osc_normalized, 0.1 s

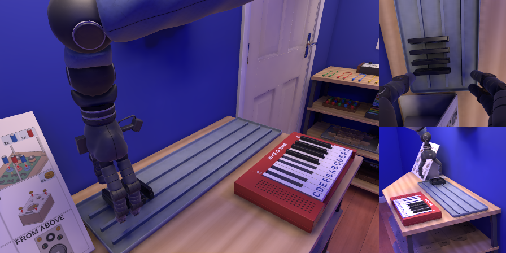R 871 190 79, 3 0 -100, -100 9 -3, 112, tips 0 -68 177, 15 66 178, -15 66 178. Base. Camera 442 356 438, 66 -61 -43, -69 -72 -3

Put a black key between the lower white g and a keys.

[0.049, 0.004, -0.017, 0.000, 0.000, 0.000, -0.48, 0.000, 0.000, 0.000, 0.000, 0.000, 0.000, 0.000, 0.000, 0.000, 0.000, 0.000, 0.000]
